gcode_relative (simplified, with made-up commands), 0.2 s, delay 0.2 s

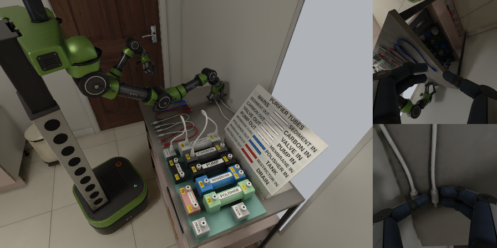R 795 -303 862, 1 -1 -100, -93 36 -2, 21, tips 0 -20 129, 12 19 130, -12 19 130. L 586 128 959, 2 -60 -80, 84 45 -31, 26, tips 0 22 130, 12 -21 131, -12 -21 131. Base. Camera -112 -1026 1757, 47 54 -70, 75 -66 1

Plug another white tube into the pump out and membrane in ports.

T1 G91 G1 X-0.9 Y0.4 Z-0.7 A0.0 B0.0 C0.0 S21.9
T2 G91 G1 X0.0 Y0.0 Z0.0 A0.0 B0.0 C0.0 S26.1
